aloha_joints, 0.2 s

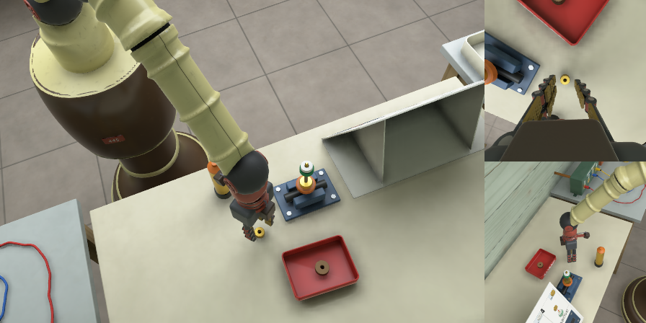R joints -34 34 32 73 0 41 -12, 569 370 53, 0 0 -100, 72 -69 0, 42. Torso joints 246. Camera 932 381 995, -50 -2 -87, 16 98 -11
[-0.602, 0.600, 0.551, 1.270, -0.001, 0.719, -0.202, 0.32, 0.246]

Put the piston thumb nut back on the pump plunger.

[-0.602, 0.603, 0.554, 1.270, -0.002, 0.710, -0.201, 0.32, 0.246]
